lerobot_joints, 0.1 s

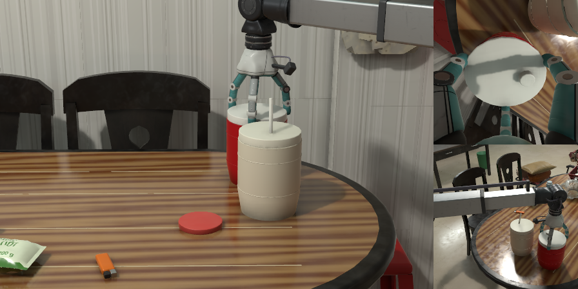R joints -48 193 193 0 -90 -60, 605 612 167, 0 0 -100, -30 95 0, 129, tips 0 -73 147, 62 35 147, -63 36 147. Torso joints 681. Camera -987 718 630, 95 -1 -32, -1 -100 0
{"j1.pos": -47.8, "j2.pos": 193.2, "j3.pos": 193.2, "j4.pos": 0.1, "j5.pos": -89.9, "j6.pos": -59.7, "grip.pos": 91, "thumb_x.pos": 0.0, "thumb_y.pos": -73.2, "thumb_z.pos": 147.4, "index_x.pos": 61.8, "index_y.pos": 35.2, "index_z.pos": 147.4, "middle_x.pos": -63.3, "middle_y.pos": 36.2, "middle_z.pos": 147.1, "t1.pos": 680.8}

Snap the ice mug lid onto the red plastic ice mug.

{"j1.pos": -47.8, "j2.pos": 194.3, "j3.pos": 194.3, "j4.pos": 0.0, "j5.pos": -90.1, "j6.pos": -59.7, "grip.pos": 80, "thumb_x.pos": 0.0, "thumb_y.pos": -74.3, "thumb_z.pos": 147.4, "index_x.pos": 61.8, "index_y.pos": 35.2, "index_z.pos": 148.4, "middle_x.pos": -63.3, "middle_y.pos": 36.2, "middle_z.pos": 148.1, "t1.pos": 680.4}
